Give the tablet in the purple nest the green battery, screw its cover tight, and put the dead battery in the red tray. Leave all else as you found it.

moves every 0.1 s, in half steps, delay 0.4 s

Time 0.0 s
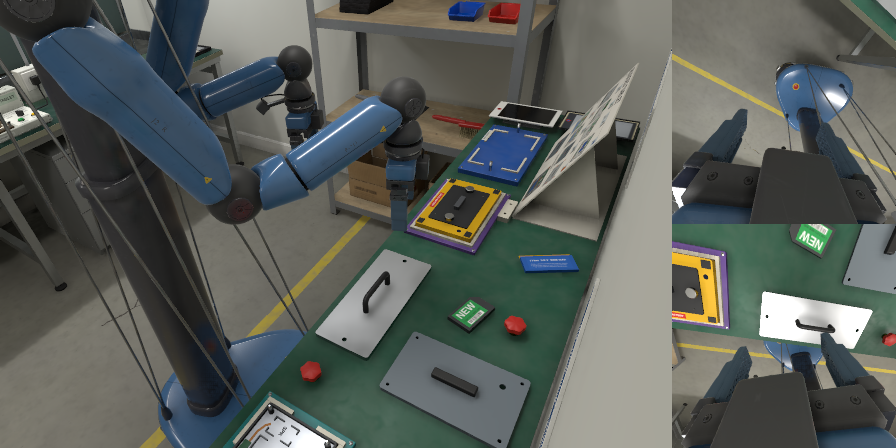C538 R522640435500600500476500403094e451604408 L472643499500600500476500403094e393600498

hold
B502503500
B507510500
B515521500
B522531500
B528539499
B532545499
B535550500
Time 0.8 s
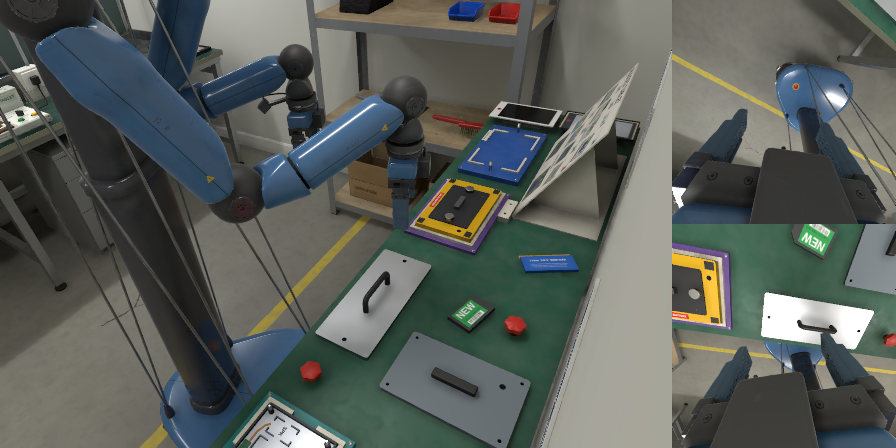C538 R524640437500600500476500403094e452604409 L473643500501600500476501403094e395600500

B536552500
B535551499
B534548499
B531544500
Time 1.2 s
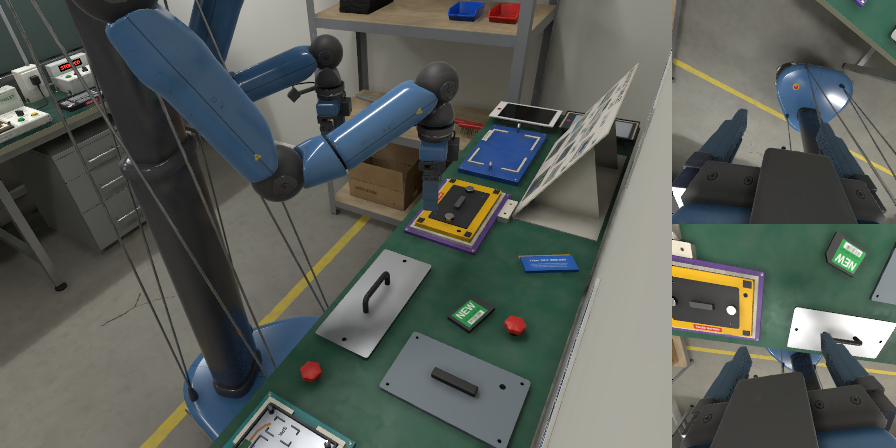C538 R541640452500600500476500403094e467604422 L491643515500600500476500403094e410600513

B527538500
B521531500
B515521500
B508511500
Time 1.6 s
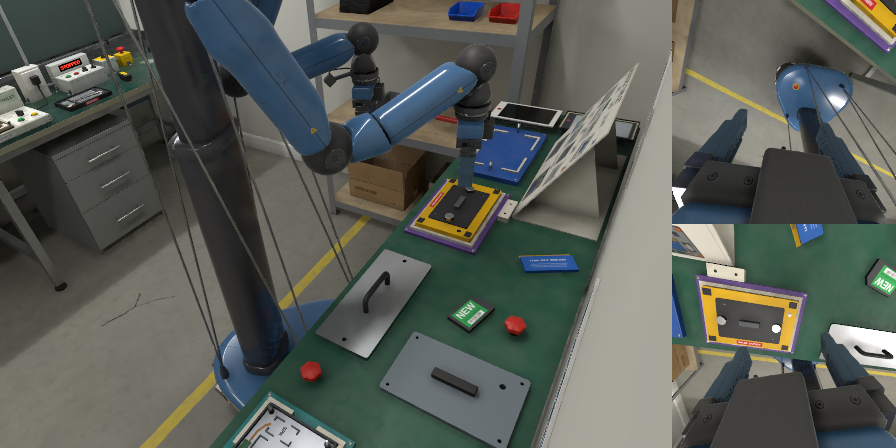C538 R562640470500600500476500403094e488604440 L512643534500600500476500403094e431600531

hold
hold
hold
hold
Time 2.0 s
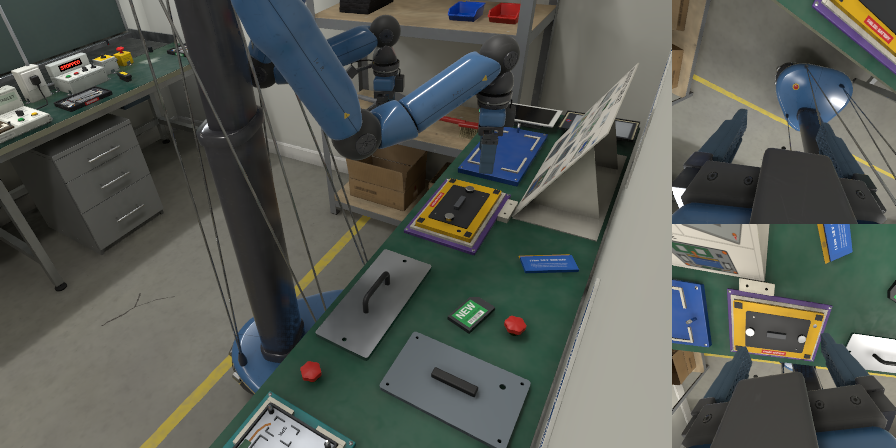C538 R574641480500600500476499403094e501604451 L524643544500600500476500403094e444600542

hold
hold
hold
hold
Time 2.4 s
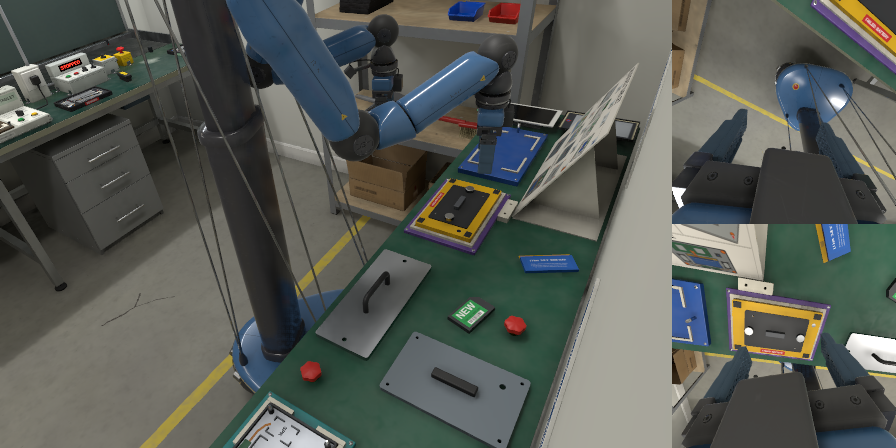C538 R572640478500600500476500403094e501604452 L522643542500600500476500403094e444600543

hold
hold
R500504500 L500504500
R502518501e500518500 L502518501e500518500
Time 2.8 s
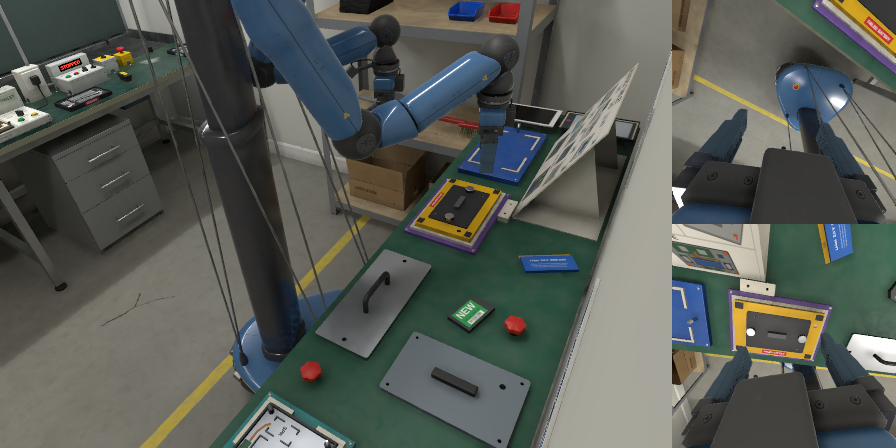C538 R573641479500600500476500403094e501604452 L523643543500600500476500403094e444600543

R502534501e500536500 L502534501e500536500
R500542500e500544500 L500542500e500544500
R500536500e500542500 L500536500e500542500
R498526499e500530500 L498526499e500530500
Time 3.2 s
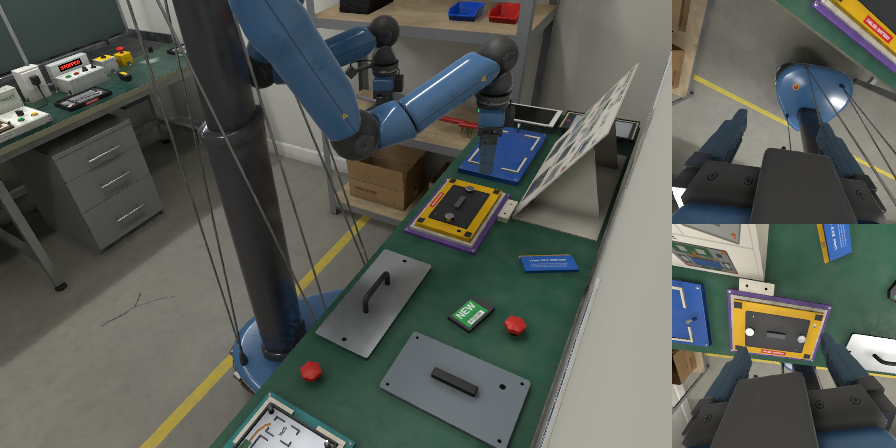C538 R573641479500600500476500403094e501604452 L523644543500600500476500403094e444600543

hold
hold
hold
hold
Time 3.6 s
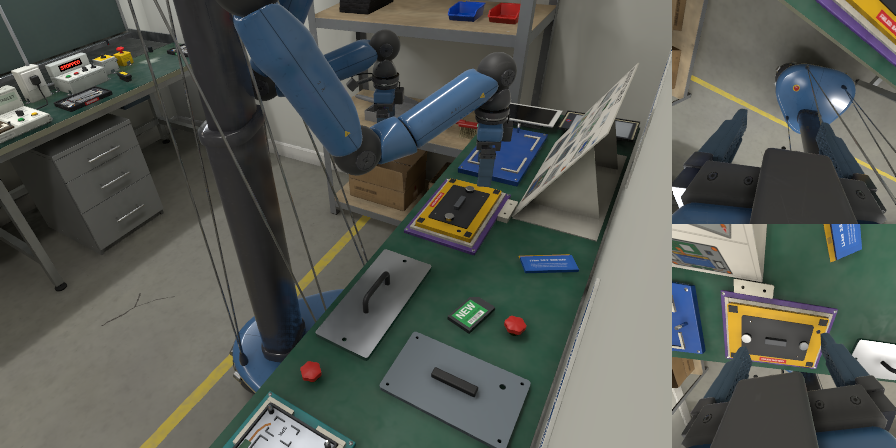C538 R573650479500600500476500403094e501613452 L523652543500600500476500403094e444608543

R500500500
R496504500500504500460 L505500496500514500460
R481516497500512500460 L521504482500554500460
R464532492500522500460 L541510466500592500460
R442550485500526500500 L562516449500606500500
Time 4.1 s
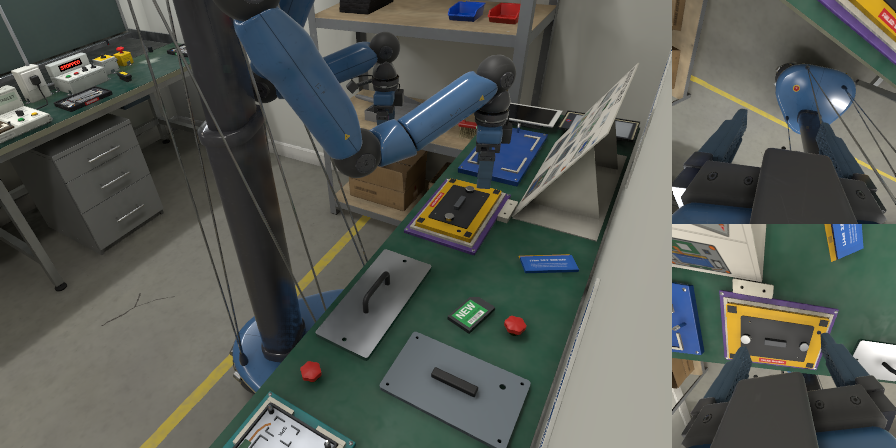C538 R573650479500600500476500403094e501614452 L523653543500600500476500403094e444610543

R432560483500524500500 L578520436500608500460
R438562484500524500460 L585520428500608500460
R452558488500526500466 L586520426500608500473
R472548494500526500500 L589522425498608499500
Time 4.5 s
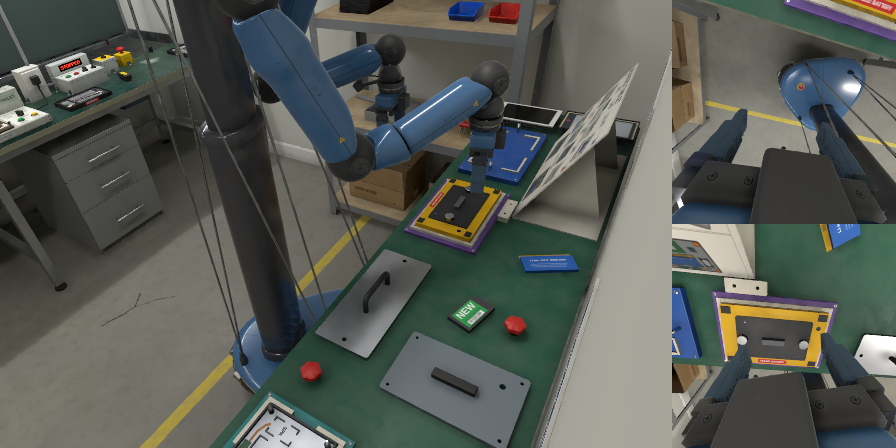C538 R569654478500600500467500406094e497616450 L528654539500600500441500419090e450613547

R489536499500522500500 L589522428498606499500
R498518499 L589520428500608500500
L583522431500608500500
L571526441498608499500
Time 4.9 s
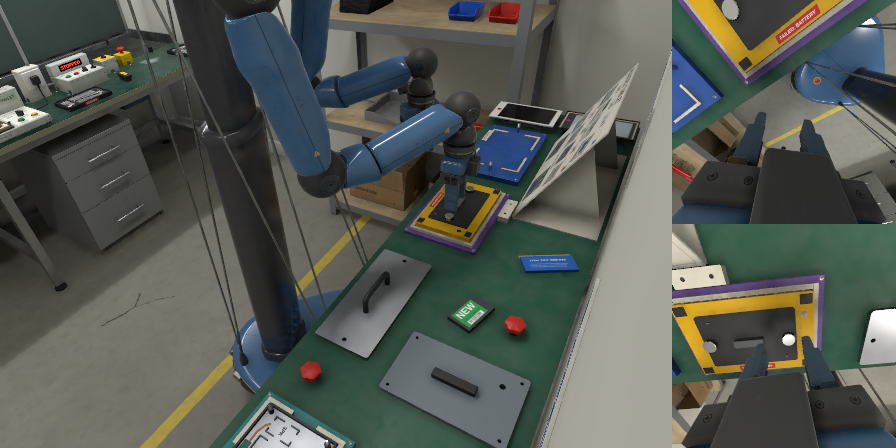C538 R556667475500600500449500414039e483621445 L546659524500600501401500488040e473621549

L553532456498608499500
L529536477498608499500
L510534494498594499500
L500518500498552499500
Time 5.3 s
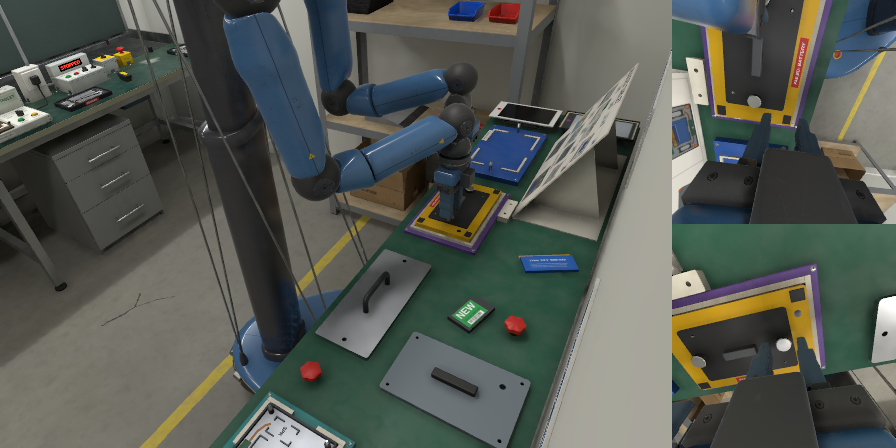C538 R554672474500600500441500419034e481621445 L565664508500600501424499565034e495623541

L499506502500516500500
L499500502
hold
R500500500
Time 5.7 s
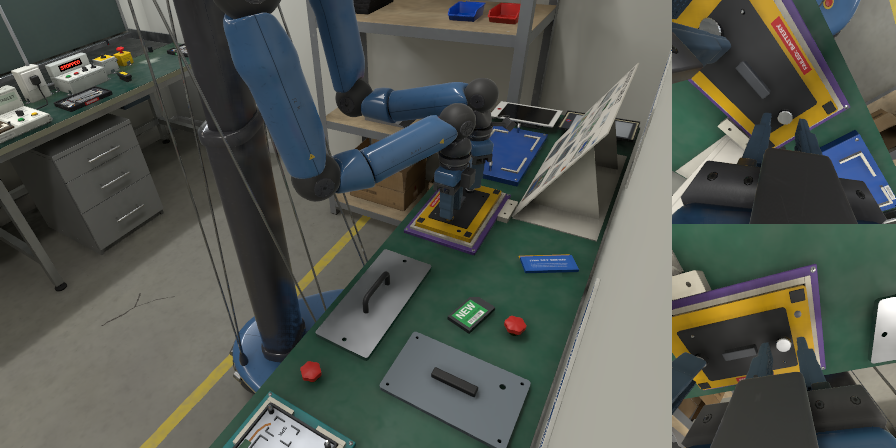C538 R554672474500600500441500419034e481621445 L573671502500600500492500600034e502622538

hold
R499506502 L499506502
R499516502500500500497 L499516502500500500497
R499520502 L497520501
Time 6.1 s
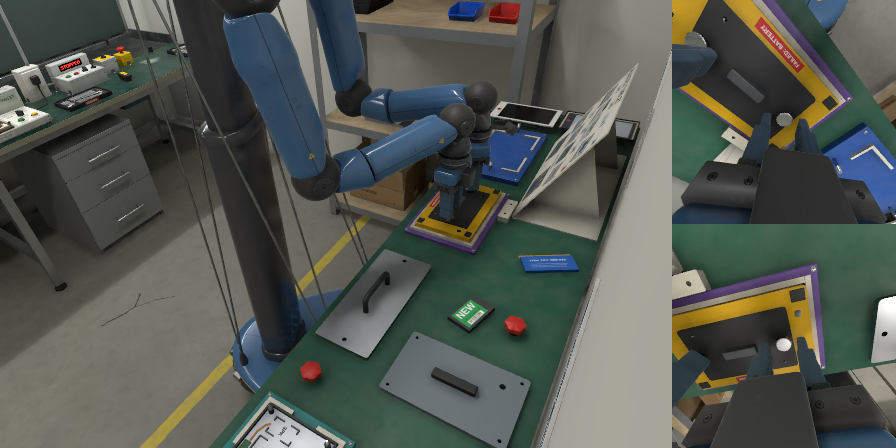C538 R554672474500600500441500419034e481621445 L573672502500600500499500600034e502622538

R500518500 L498518499
R500512500 L500512500
R500508500500500500476 L500506500499500497473
L500504500
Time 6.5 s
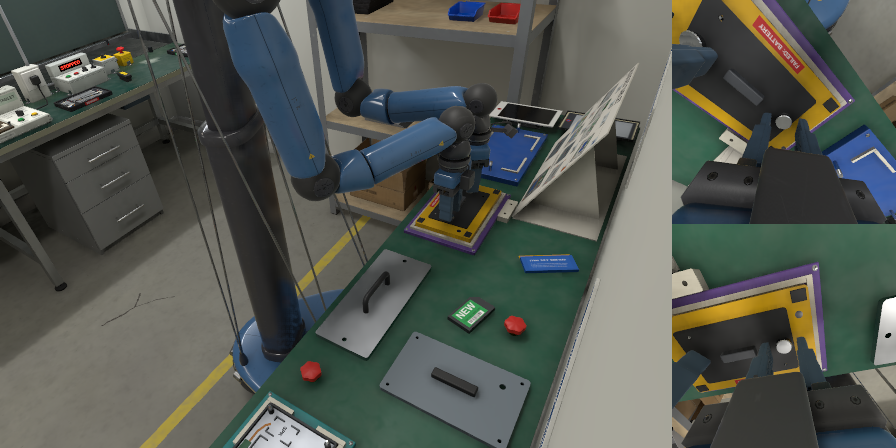C538 R554674475500600500441500419034e481621445 L573674502500600500499500600034e502622538

L500502500500500500500
hold
L500502500499498502500
R500502500500466500500 L500502500499464502500
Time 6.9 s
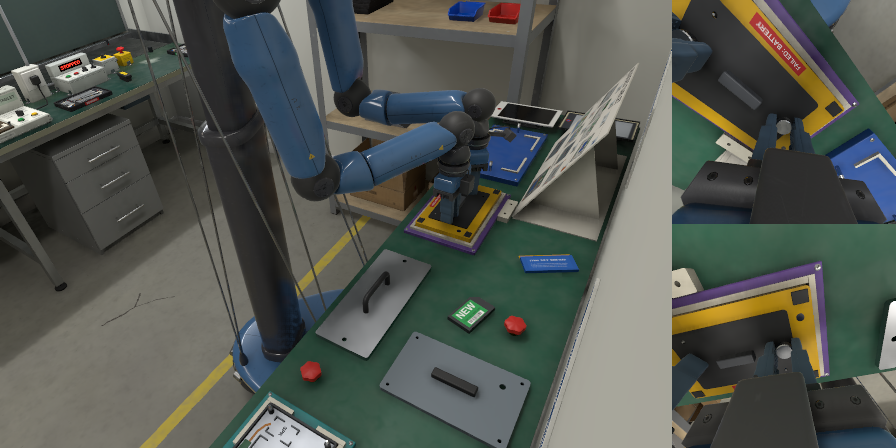C538 R554677475500600500441500419020e481621445 L573676502501600500499500600021e501622538

R500502500500416500500 L500502500500416500500
R500502500500388500500 L500502500500388500500
R500502500500382500500 L500502500500382500500
R500502500500380500500 L500502500500380500500
